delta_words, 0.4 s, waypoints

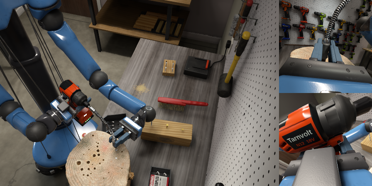R -249 806 593, 65 -1 76, 71 35 -61, 61. L -117 911 434, -62 -27 -74, -76 1 64, 21. Base. Camera 1214, -1 80 60, 100 2 0

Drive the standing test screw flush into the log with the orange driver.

R right 1 down 4 near 1 tipleft 1 close 5 L down 10 away 1 tipaway 1 close 21 B500500500
